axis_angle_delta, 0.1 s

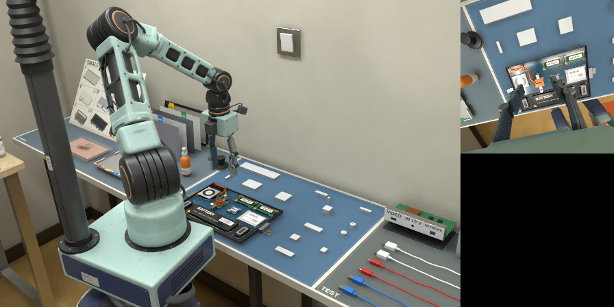R 474 108 914, 1 0 -100, -18 -98 0, 68. Base. Camera -665 -659 1655, 75 49 -45, 52 -85 -6

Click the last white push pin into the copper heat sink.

position: 0.0 0.0 0.5; rotation: 0.06 1.00 0.08 0.6; gripper: 9.0
base: 0.0 0.0 0.0
